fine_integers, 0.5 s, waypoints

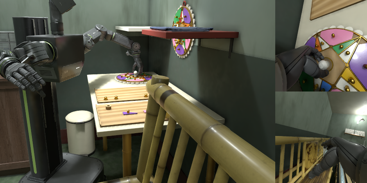R 390 -576 259, 72 1 -69, 53 -65 54, 81, tips 13 -10 103, 18 89 104, 3 90 105, -11 90 102, -24 88 86. L 285 644 53, -38 14 -91, -86 31 41, 35, tips 13 -15 105, 20 -63 105, 5 -63 105, -8 -34 54, -18 -32 49. Base. Camera 815 -1084 437, -27 92 -29, 96 29 1
38972,-57565,25881,23848,11017,10208,8060,1254,-1038,10328,1774,8904,10425,332,8966,10526,-1054,8995,10216,-2365,8787,8574,28454,64437,5284,16404,-23448,-4979,3518,1311,-1534,10457,2021,-6310,10524,518,-6313,10509,-785,-3356,5368,-1784,-3230,4891,0,0,0

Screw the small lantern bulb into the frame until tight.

38972,-57561,25881,23857,11018,10206,8060,1252,-1034,10330,1776,8898,10428,330,8961,10529,-1056,8989,10218,-2367,8783,8577,28425,64550,5382,16392,-23444,-4968,2547,1268,-1911,10410,2022,-5685,10525,517,-5714,10510,-884,-3354,5592,-1767,-3235,4916,-19,-2,-3
